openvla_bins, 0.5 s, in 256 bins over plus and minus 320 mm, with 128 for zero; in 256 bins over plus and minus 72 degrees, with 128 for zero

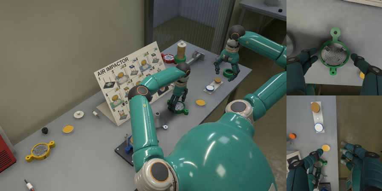R 417 -106 1243, -1 74 67, 74 46 -50, 57, tips 0 -37 145, 12 37 147, -12 36 146. L 188 49 1311, 0 73 68, 66 -51 55, 86, tips 0 52 146, 12 -51 147, -12 -51 146. Base. Camera 957, 0 -73 -68

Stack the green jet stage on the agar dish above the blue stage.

128 128 128 128 128 128 117 128 128 128 128 128 128 128 128 128 128 129 129 128 128 128 155 128 130 128 128 131 128 128 131 128 128 128 128
